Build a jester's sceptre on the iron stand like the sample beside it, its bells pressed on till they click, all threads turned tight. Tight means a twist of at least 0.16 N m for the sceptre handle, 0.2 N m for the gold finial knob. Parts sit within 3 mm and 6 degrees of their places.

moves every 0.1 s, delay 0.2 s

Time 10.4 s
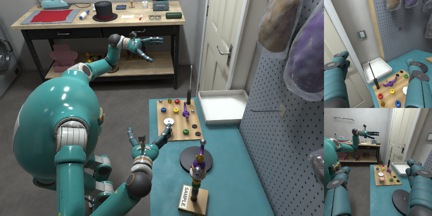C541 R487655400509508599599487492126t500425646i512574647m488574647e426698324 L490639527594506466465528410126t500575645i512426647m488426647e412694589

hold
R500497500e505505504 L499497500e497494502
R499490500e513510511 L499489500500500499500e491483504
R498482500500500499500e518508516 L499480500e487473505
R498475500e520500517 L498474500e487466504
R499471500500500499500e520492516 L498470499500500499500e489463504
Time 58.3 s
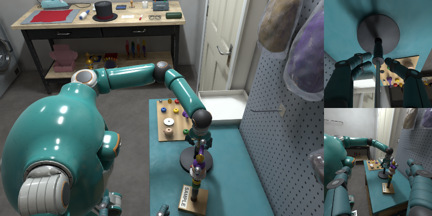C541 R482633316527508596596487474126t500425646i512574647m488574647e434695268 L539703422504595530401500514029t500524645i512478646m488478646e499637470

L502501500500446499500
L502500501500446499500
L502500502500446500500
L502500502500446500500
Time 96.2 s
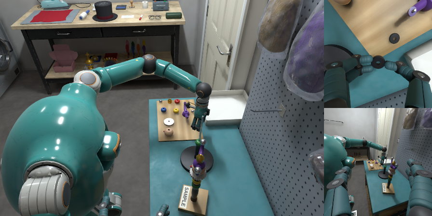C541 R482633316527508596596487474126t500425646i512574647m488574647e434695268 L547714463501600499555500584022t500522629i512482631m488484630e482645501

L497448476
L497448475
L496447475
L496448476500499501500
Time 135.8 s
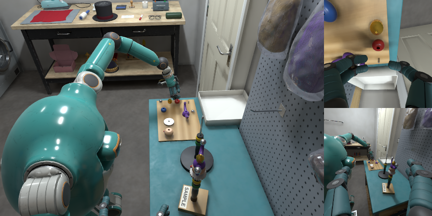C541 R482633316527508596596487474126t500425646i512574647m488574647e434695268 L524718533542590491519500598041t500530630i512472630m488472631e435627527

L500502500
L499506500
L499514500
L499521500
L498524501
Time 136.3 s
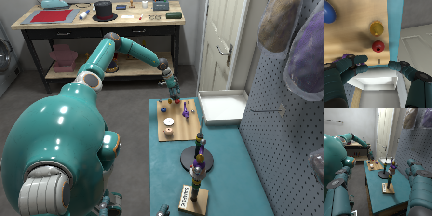C541 R482633316527508596596487474126t500425646i512574647m488574647e434695268 L524720532542590491519500598041t500530630i512472630m488472631e436628527

L499523500t500495500i500504500m500504500
L500518500t500490500i500510500m500505500
L500512500t500493500i500510500m500505500
L500505500t500498500i500505500m500505500
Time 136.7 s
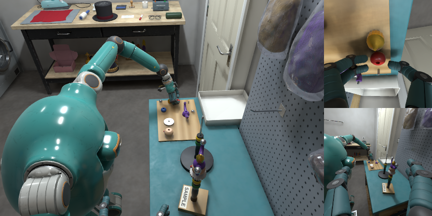C541 R482633316527508596596487474126t500425646i512574647m488574647e434695268 L523730532542590491519501598037t500528630i512473630m488474631e438632527

L500502500t500505500i500499500m500505500
Lt500503499i500501500m500500499
Lt500500498i500502500m500500499
Lt500495498i500505499m500503499
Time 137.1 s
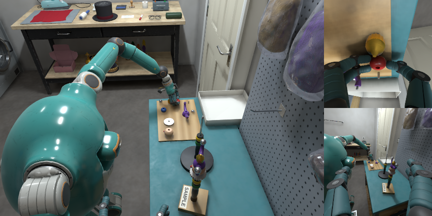C541 R482633316527508596596487474126t500425646i512574647m488574647e434695268 L523732532542590491519501598030t500526630i512478630m488480631e439634527

hold
Lt500496499i500505499
L500499501t500496499i500505499
L500495501m500503499
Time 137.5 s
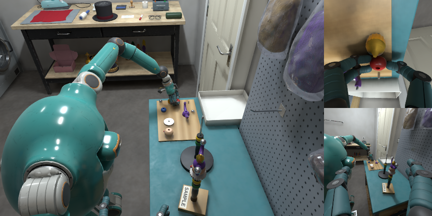C541 R482633316527508596596487474126t500425646i512574647m488574647e434695268 L523732532542590491519501598027t500524628i512479630m488480630e440634527

L500485500i500505499
L500473498
L501461494
L502453487500501500500
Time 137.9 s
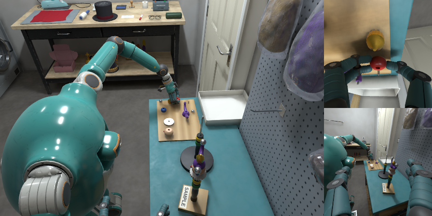C541 R482633316527508596596487474126t500425646i512574647m488574647e434695268 L523727532542590491519501598026t500524629i512480630m488481630e438632527

L504448476500502500500
L506448466500503500500
L508447457499505500500
L509448452499505501500
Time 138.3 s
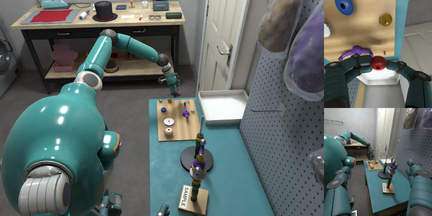C541 R482633316527508596596487474126t500425646i512574647m488574647e434695268 L524707525542590491521500598026t500524629i512480630m488481630e432623527

L510447449500505501500
L510447448500505500500
L509448448499506500500
L509448448499506500500
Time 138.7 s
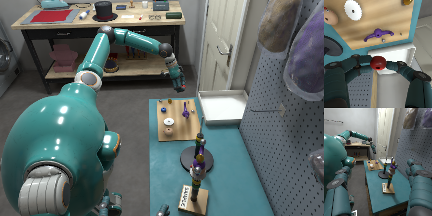C541 R482633316527508596596487474126t500425646i512574647m488574647e434695268 L528683504541590488528500596026t500524629i512480630m488481630e431619526

L510450448500505500500e527495493
L510455449500505500500
L509466448499505500500
L509477449499505500500
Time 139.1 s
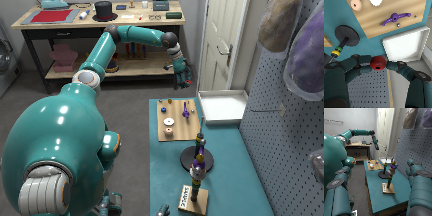C541 R482633316527508596596487474126t500425646i512574647m488574647e434695268 L531661481541590485535500594026t500524629i512480630m488481630e439617524

L510487449500506500500
L510494448500505500500
L510498448500505500500e536499480
L510499449500505500500e535497477
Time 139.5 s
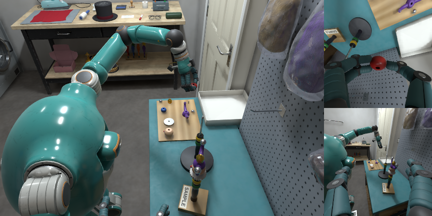C541 R482633316527508596596487474126t500425646i512574647m488574647e434695268 L535652458539590482543500590026t500524629i512480630m488481630e455616518

L509500450499505500500e533497475
L508501453499505500500
L507499460500504499500
L506502468500503500500
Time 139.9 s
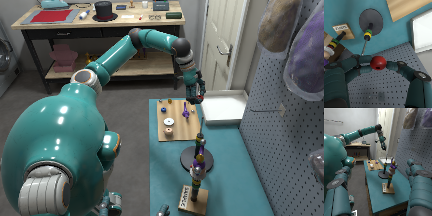C541 R482632316527508596596487474126t500425646i512574647m488574647e434695268 L539652436537590479549500587026t500524629i512480630m488481630e470615508

L504502478
L503506488499502500500
L501508495
L500508499
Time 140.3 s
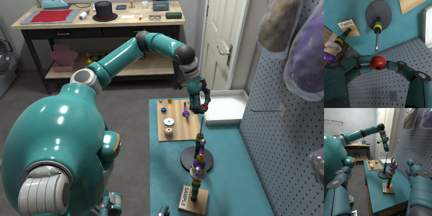C541 R482633316527508596596487474126t500425646i512574647m488574647e434695268 L541652424537590477552500585026t500524629i512480630m488481630e479615499

L500505500
L500503500
hold
hold
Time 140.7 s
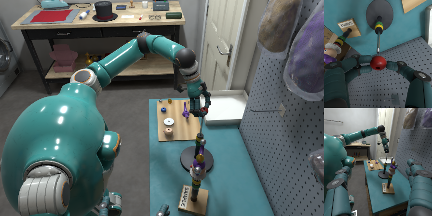C541 R482633316527508596596487474126t500425646i512574647m488574647e434695268 L541655423536590476553501585026t500524629i512480630m488481630e480617499

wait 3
L500501500500500501500
L500503500499500503500
L500505500499500504500
L499505500
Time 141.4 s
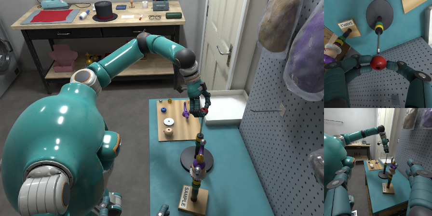C541 R482633316527508596596487474126t500425646i512574647m488574647e434695268 L541656423536590476553501585026t500524629i512480630m488481630e480617499

L499505500
L500505500
L500505500
L500505500
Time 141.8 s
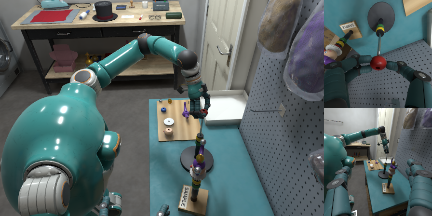C541 R482633316527508596596487474126t500425646i512574647m488574647e434695268 L540658423533591475553504585026t500524629i512480630m488481630e481618499

L500505500
L500505500
L500505500
L500505500
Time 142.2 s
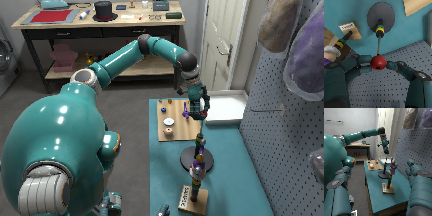C541 R482633316527508596596487474126t500425646i512574647m488574647e434695268 L541660423533591475553504585026t500524629i512480630m488481630e481619499

L500504500
hold
hold
hold
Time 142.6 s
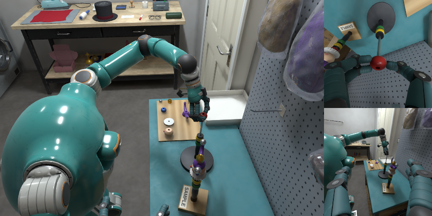C541 R482633316527508596596487474126t500425646i512574647m488574647e434695268 L541662423533591475553504585026t500524629i512480630m488481630e481620499

L500503500
L500509500
L500522500
L500532499
L500538499i500506498e502513502
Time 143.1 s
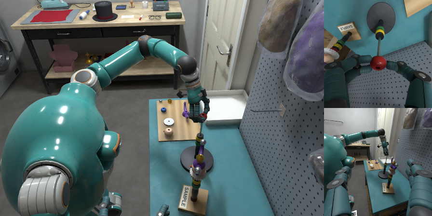C541 R482633316527508596596487474126t500425646i512574647m488574647e434695268 L540664423533591476553504585026t500524629i512480630m488481630e481621499

L500537499
L500532499
L500524499
L500517500
